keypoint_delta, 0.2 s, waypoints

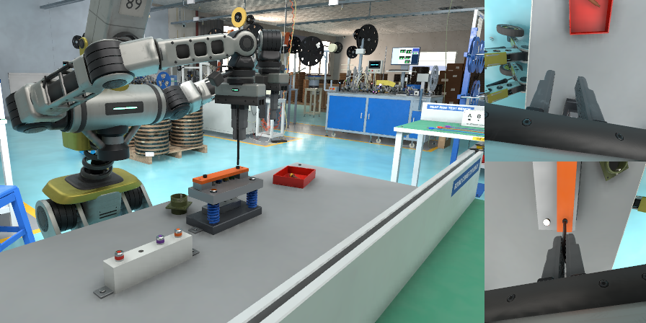R -4 147 875, 0 100 0, -90 0 44, 5. L 78 122 1092, 0 100 0, 75 0 -66, 30. Base. Camera 1143, 1 24 97, 100 -2 0

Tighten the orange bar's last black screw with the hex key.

R498501501497499512501499488 L500500500 B500500500
